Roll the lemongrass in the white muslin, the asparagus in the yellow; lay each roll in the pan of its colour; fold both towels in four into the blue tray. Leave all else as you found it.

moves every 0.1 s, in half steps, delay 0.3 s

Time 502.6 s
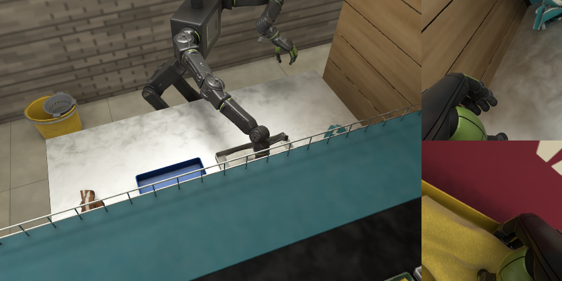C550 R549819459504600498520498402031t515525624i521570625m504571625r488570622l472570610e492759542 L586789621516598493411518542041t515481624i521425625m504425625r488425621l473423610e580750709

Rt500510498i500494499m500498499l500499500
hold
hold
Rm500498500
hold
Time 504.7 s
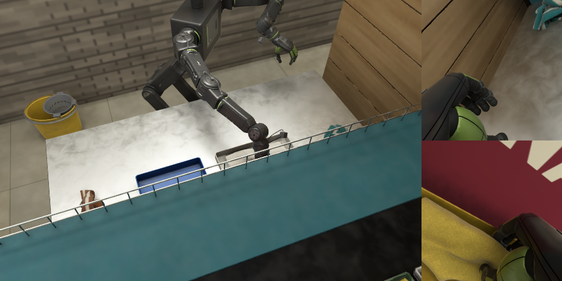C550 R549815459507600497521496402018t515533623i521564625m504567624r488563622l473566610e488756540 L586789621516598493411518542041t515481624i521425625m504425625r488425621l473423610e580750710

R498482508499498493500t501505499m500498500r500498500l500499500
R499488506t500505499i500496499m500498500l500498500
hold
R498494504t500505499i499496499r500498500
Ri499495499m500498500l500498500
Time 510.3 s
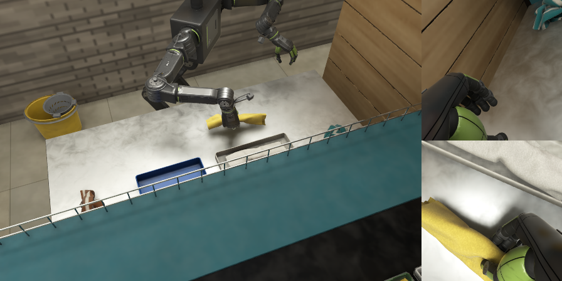C550 R518805540508568573518571432005t516540623i521559625m504560624r487556622l473557610e434755539 L586789621516598493411518542041t515481624i521425625m504425625r488425621l473423610e580750710

hold
hold
hold
R500502504502498501500
R498506508505496503500
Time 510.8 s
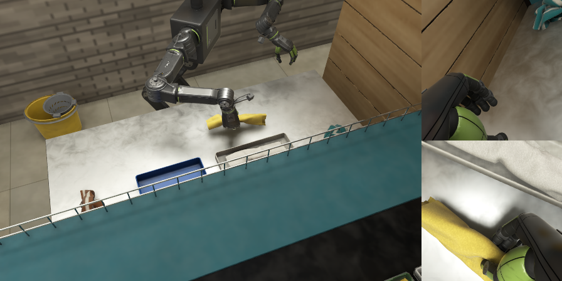C550 R518806540508568573518571432005t516540623i521559625m504560624r487556622l473557610e434755539 L586789621516598493411518542041t515481624i521425625m504425625r488425621l473423610e580750710

R497510510509492505500
R499512511511490506500
R499516511512488506500
R499520511512488506500
R501518503509492505500
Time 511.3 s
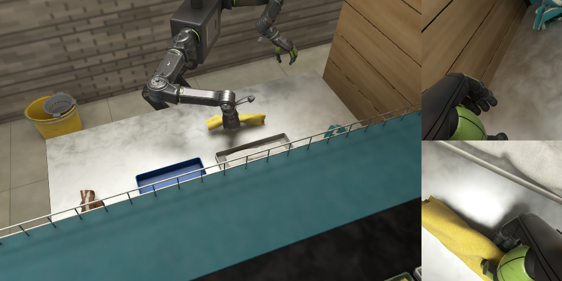C550 R518808541503565576519574436005t516540622i521559625m504560624r487556622l473557610e435755538 L586789621516598493411518542041t515481624i521425625m504425625r488425621l473423610e580750710

R503516495505494503500
R503514490e518492496 Le497500496
R505510487
R506506485
R503510486
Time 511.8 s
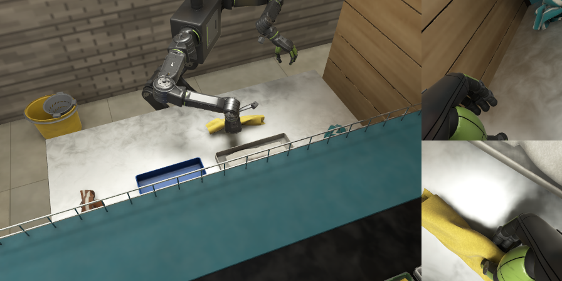C550 R518813541493558581521581444005t516540622i521559625m504560624r487556622l473557610e441754537 L586789621516598493411518542041t515481624i521425625m504425625r488425621l473423610e580750710

R504508488500500500500
R504506488m500499500
R502504492
R501504494
hold
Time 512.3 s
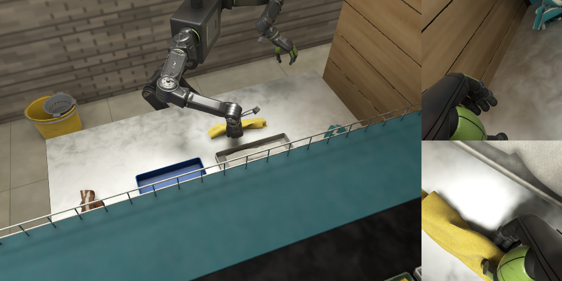C550 R519816537493558581521581445005t516540622i521559625m504560624r487556622l473557610e445753536 L586789621516598493411518542041t515481624i521425625m504425625r488425621l473423610e580750710

hold
hold
hold
R501498503498500499500
R501498503494500499500t499502499i500498499m500501500r500502499l500502500
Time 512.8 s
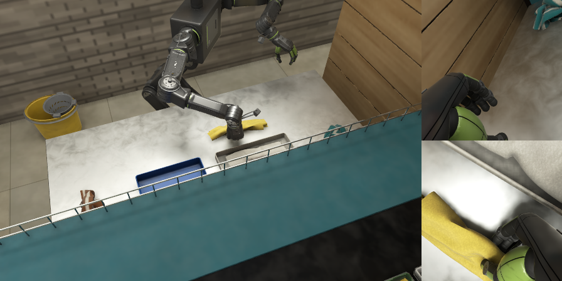C550 R520817535493558581521581445004t516539622i521558625m504559624r487556622l473557610e446753536 L586789621516598493411518542041t515481624i521425625m504425625r488425621l473423610e580750710

R500496500490500497500t499496501i500501500m500502501r500505499l500505500
R501496498488498498500t499491502i500505501m500505501r500508500l500508500
R501494498486498497500t499491502i500505501
R501494498484498496500t499491501i500507500m500506500r500506500l500506500
R501494498484498496500t500496500
R501494498485498499500t500496500i499505500m500506501r500504500l500504500
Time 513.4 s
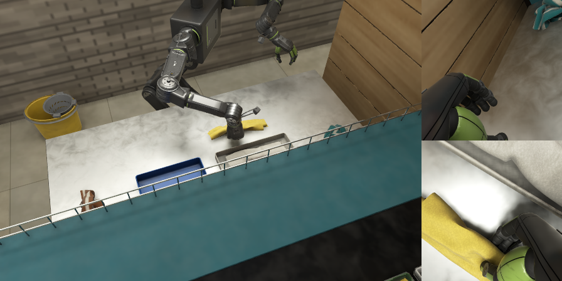C550 R520817535493564577522576439014t515533624i521562625m504561625r487562622l473564610e445753536 L586789621516598493411518542041t515481624i521425625m504425625r488425621l473423610e580750710

R501494498485500499500i499504500m500505501
R501494498483500498500t500496500i500505500m500505500r500504500l500504500
R503492499482498495500i500502500m500502500
R503490499481498497500t500496500i500502500m500503500r500504500l500504499
R500480500477498497500m500502500
